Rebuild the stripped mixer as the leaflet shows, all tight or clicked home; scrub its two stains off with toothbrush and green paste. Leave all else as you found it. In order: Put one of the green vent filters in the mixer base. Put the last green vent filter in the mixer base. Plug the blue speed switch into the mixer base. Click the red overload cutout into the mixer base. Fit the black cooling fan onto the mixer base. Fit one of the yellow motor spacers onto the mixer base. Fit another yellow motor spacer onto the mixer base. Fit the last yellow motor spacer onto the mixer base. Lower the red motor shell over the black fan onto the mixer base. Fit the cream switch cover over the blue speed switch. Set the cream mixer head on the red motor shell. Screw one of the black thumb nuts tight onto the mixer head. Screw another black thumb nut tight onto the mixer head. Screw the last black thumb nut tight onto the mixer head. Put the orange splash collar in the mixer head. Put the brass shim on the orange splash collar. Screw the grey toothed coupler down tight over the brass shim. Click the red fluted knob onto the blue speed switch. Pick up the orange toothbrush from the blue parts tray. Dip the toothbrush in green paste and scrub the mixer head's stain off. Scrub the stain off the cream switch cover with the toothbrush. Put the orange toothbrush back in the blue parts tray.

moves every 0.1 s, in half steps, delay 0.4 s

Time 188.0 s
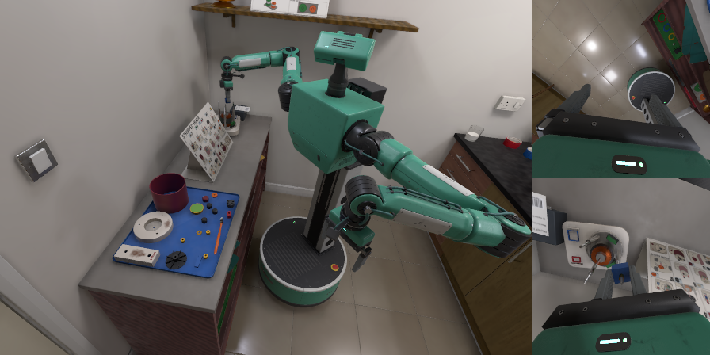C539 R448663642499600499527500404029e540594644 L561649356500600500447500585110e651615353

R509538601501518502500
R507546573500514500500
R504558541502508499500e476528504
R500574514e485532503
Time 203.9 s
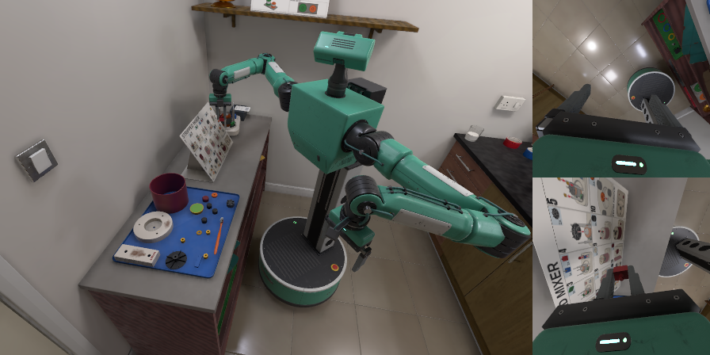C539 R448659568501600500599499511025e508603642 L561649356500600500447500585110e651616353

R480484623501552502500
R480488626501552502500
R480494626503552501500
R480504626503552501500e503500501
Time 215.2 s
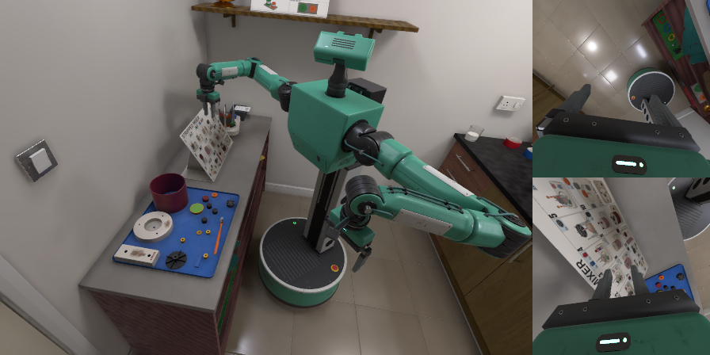C539 R434650557500600499588500452035e487608632 L560649355500600500447500585110e650616351

B544535499
B538530500
B530524500
R505498507 B519516500
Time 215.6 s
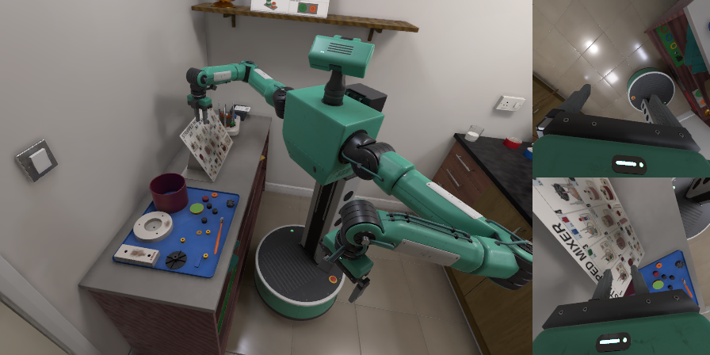C539 R427650535500600500588500452035e481608614 L552650332500600500447500585110e643616332

B508507500
hold
hold
hold
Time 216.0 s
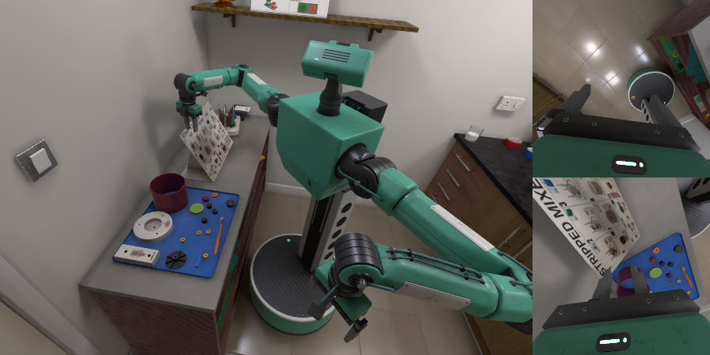C539 R420650516500600500587500451035e474608594 L545650313501600501447500585110e636616312

hold
hold
hold
hold
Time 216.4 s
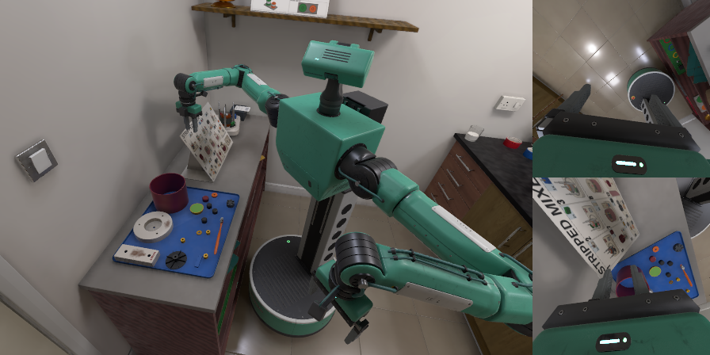C539 R421650516500600500587500451035e474608592 L545649314500600500447500585110e635617309

hold
hold
R502510472500494500497
R504522442500486500500
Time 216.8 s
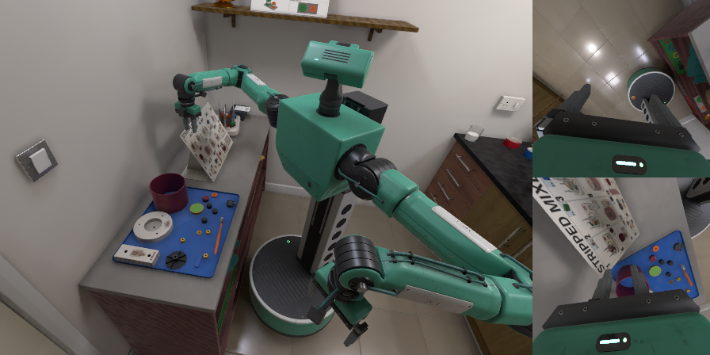C539 R420650515500600500587500451035e473608591 L545649313501600500447500585110e635616309

R505534412500478500500
R507542393500474500500
R507548383500472500500
R506548382498470501500
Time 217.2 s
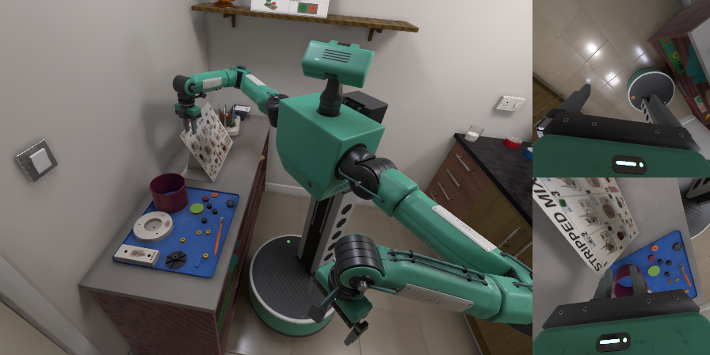C539 R420652511500600500589500454032e471609590 L545649313500600500447500585110e635616309

R506550382498470501500
R507550383500472500500e425546401
R507548383500472500500e433546396
R506548382498470501500e442546392
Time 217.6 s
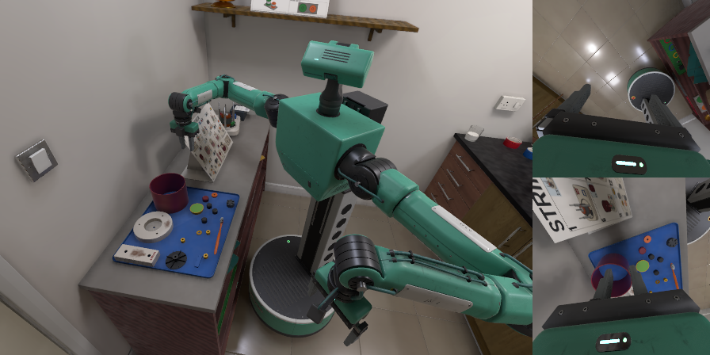C539 R421661488500600500596500473032e454618577 L545649313501600500447500585110e635616309

R507552383497470499500
R507552383498472501500
R505552385500472500500
R505552385500472500500
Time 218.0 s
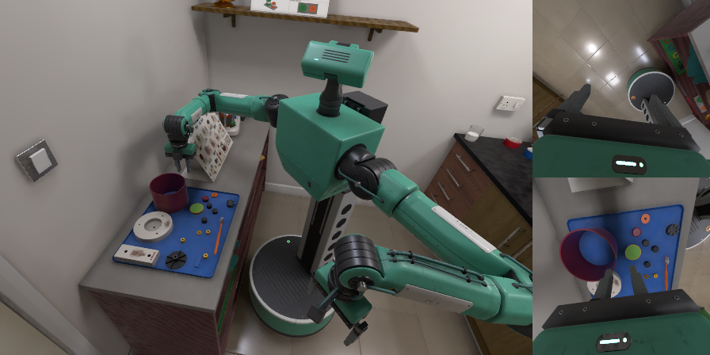C539 R422672462500600501600500494032e437629556 L545649313501600500447500585110e635616309

R507556386497472499500
R505556387497472499500
R505558387498472501500
R504560390498472501500
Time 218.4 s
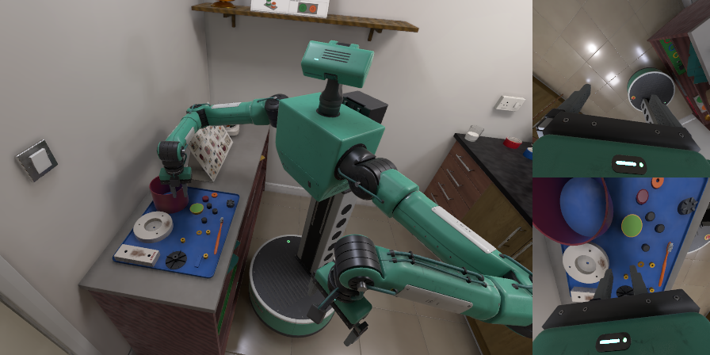C539 R423684436501600501599499517032e428639531 L545649313501600500447500585110e635616309

R503564396498474501500
R502564404498476501500
R503560430497482499500
R500548458497490499500
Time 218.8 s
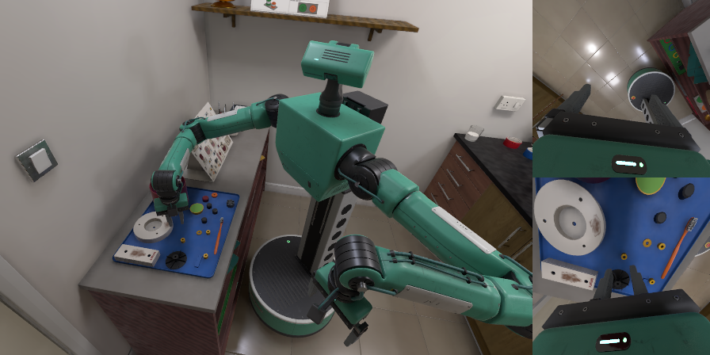C539 R425697410501600501593499537032e426646506 L545649313501600500447500585110e635617309

R497526485498496501500
R499508498
hold
hold
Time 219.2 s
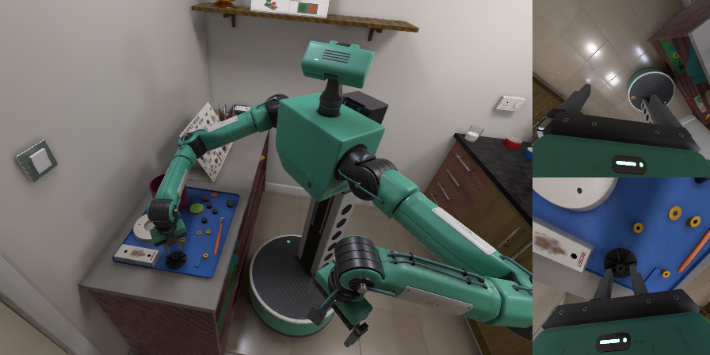C539 R425711392501600501586499551032e430651486 L545650313500600500447500585110e635617309

hold
hold
hold
R499496506
hold
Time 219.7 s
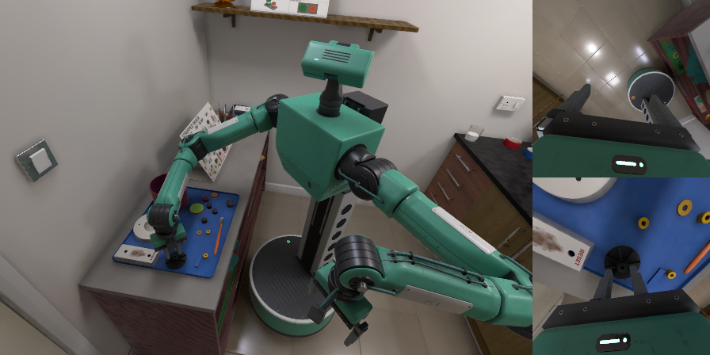C539 R425713390500600500585499552032e431652483 L545649313500600500447500585110e635616309

R499498503
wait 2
R504514502
R507528503498500501500
R505528504
R502518503
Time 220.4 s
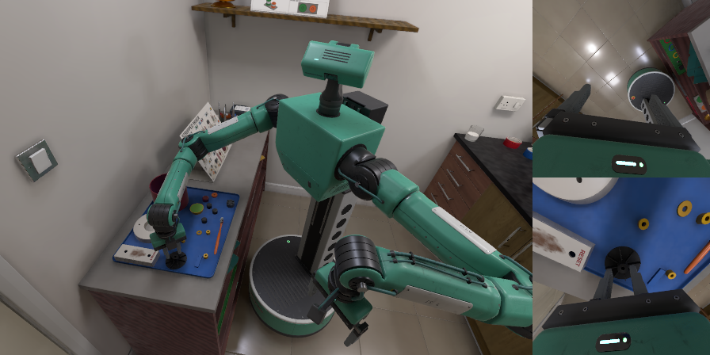C539 R425713390500600500585499552032e431652484 L545649313500600500447500585110e635616309

R501508502
hold
hold
hold
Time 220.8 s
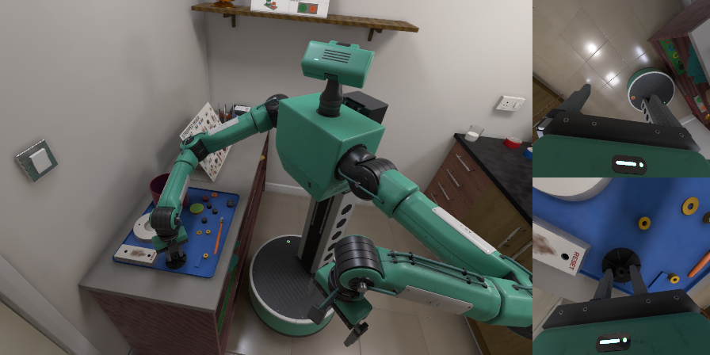C539 R426718391500600500585500552032e432654484 L545649313500600500447500585110e635616309

R499498503500500500468
hold
hold
hold
hold
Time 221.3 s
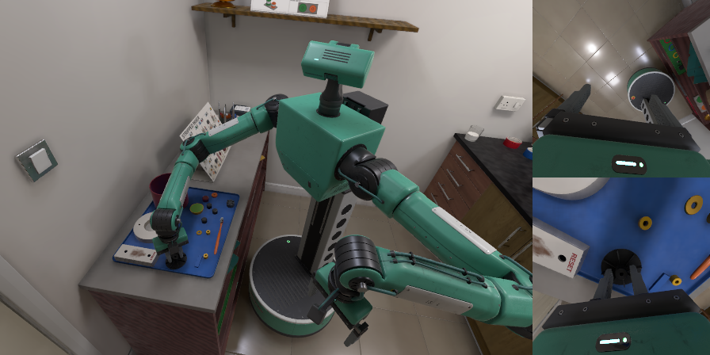C539 R426719391500600500585500552032e432655484 L545649313500600500447500585110e635616309

hold
R502482503
R502452506
R500422517500504500500
R501400533500508500500
R504392551500510500500
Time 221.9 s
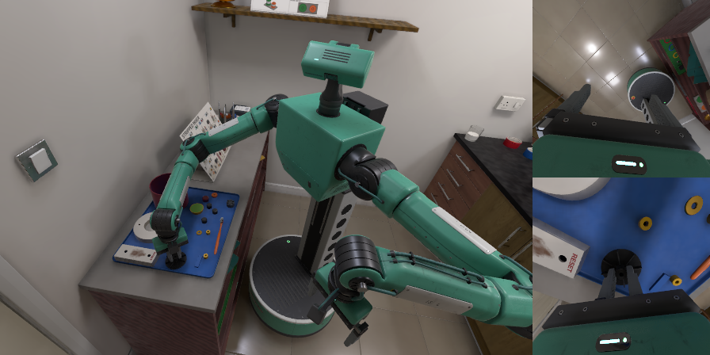C539 R426719391500600500585500552021e432655484 L545649313500600500447500585110e635616309

R504394570500514500500
R506404583502520499500
R507414595502522499500
R505422603500524500500
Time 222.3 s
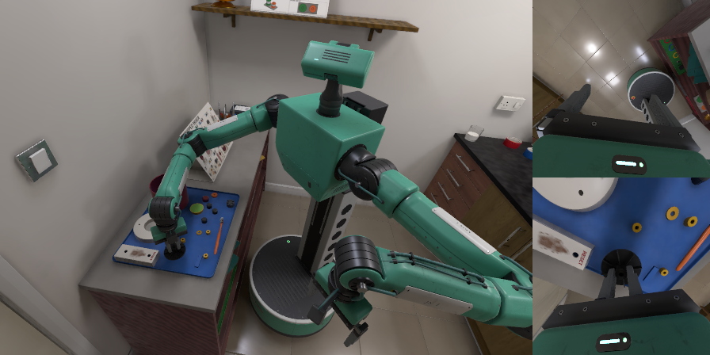C539 R426707393500600500586500551021e429648488 L545649313500600500447500585110e635617309

R507428609500524500500
R508436614502526499500
R507442616502526499500e508448604
R508448618501526497500e517446610
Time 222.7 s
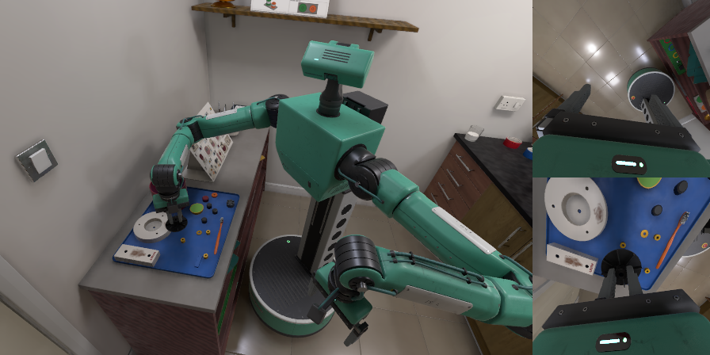C539 R427683410499600500593501538021e425640504 L545649313500600500447500585110e635617309

R510452620501528497500e529460609
R509456622502530499500
R507458624500528500500
R507462624500528500500
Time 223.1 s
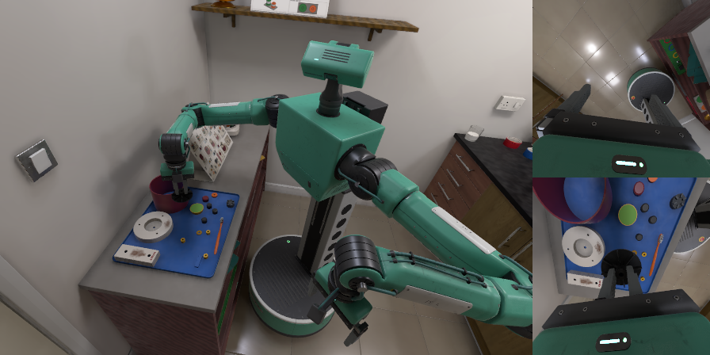C539 R428669434499600500598501520021e425632526 L545649313500600500447500585110e635617309

R507466624502530499500
R509470625502530499500
R509472625502528499500
R509472625502528499500
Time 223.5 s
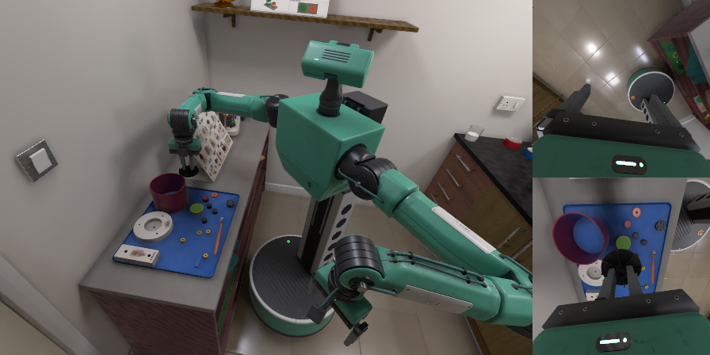C539 R430659460499600499600501499021e434624552 L545649313500600500447500585110e635617309

R510476624500530500500
R510478624500530500500
R509478625502528499500
R507480624502528499500
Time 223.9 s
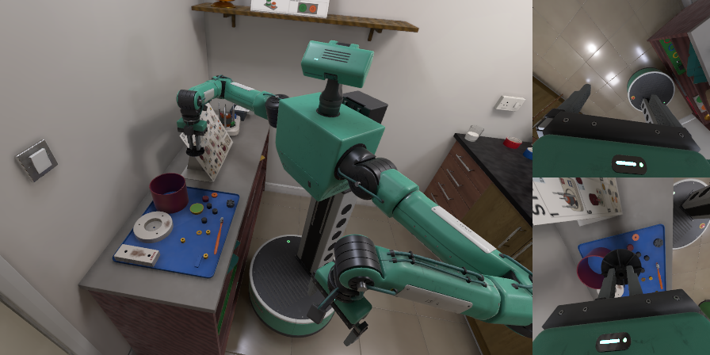C539 R431653487499600500597500477021e452616576 L545649313500600500447500585110e635616309

R509484622501530502500e620472541
R510486624501530502500
R509488625500530500500
R509490625502528499500
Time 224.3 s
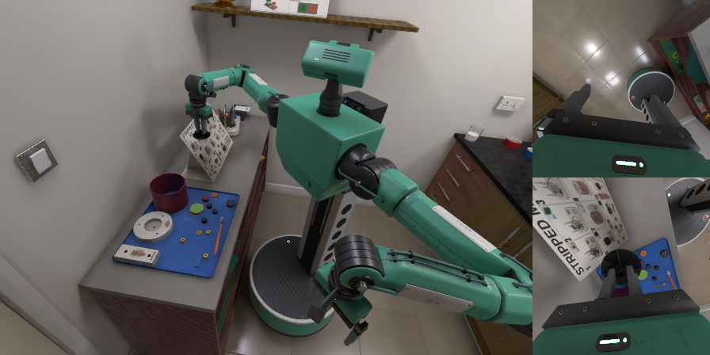C539 R433648514500600500590500457021e479606594 L545649313500600500447500585110e635616309

R509490625503528501500e588486508
R509492625501530502500e577494503
R509494625500530500500e566496501
R509498625500528500500e555496499
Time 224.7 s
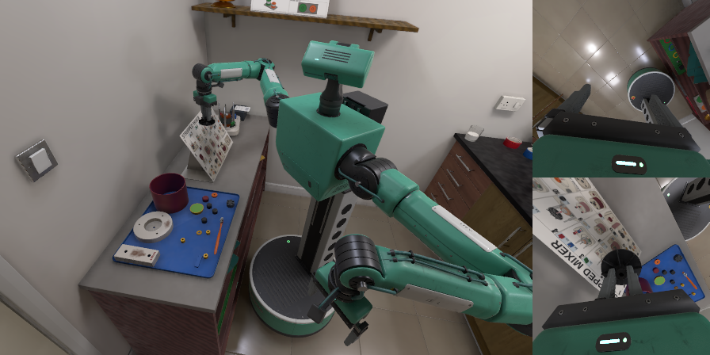C539 R435645541500600499578500438021e505600601 L545649313500600500447500585110e635616309

R509500625503528501500e544492497
R509502625503530501500e534492496
R509504625500530500500e525496497
R509508625500530500500e516500499
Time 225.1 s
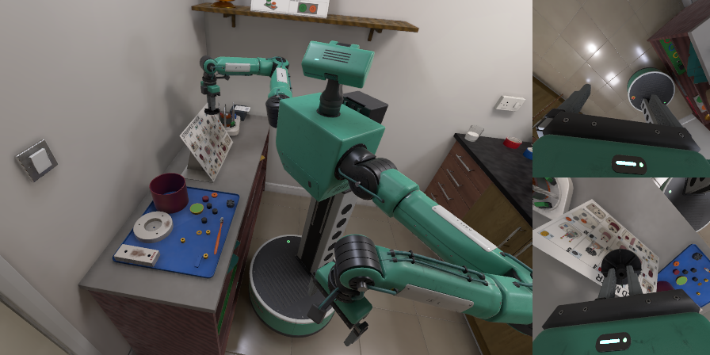C539 R436644569500600499562500422021e523598602 L545649313501600500447500585110e635615309

R507512626503528501500e503504501
R506516625503528501500
R505520620501528502500
R505526620501528502500
